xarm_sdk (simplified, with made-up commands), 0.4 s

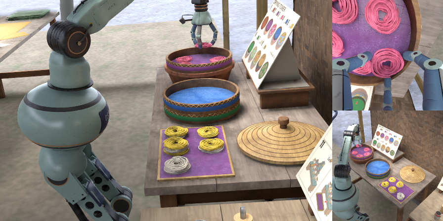R 472 459 165, 0 -1 -100, 31 95 0, 73, tips 0 -45 146, 39 22 146, -38 22 146. Base. Camera 387 -1579 690, -5 92 -38, 100 2 -8
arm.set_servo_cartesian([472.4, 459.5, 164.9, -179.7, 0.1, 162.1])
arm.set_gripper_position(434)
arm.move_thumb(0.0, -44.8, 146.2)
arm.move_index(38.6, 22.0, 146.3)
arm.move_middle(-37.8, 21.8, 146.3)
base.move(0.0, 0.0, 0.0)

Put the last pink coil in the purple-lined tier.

arm.set_servo_cartesian([472.9, 458.6, 153.2, -179.9, 0.1, 162.1])
arm.set_gripper_position(345)
arm.move_thumb(0.0, -34.7, 144.4)
arm.move_index(23.6, 13.9, 143.3)
arm.move_middle(-23.8, 14.8, 143.4)
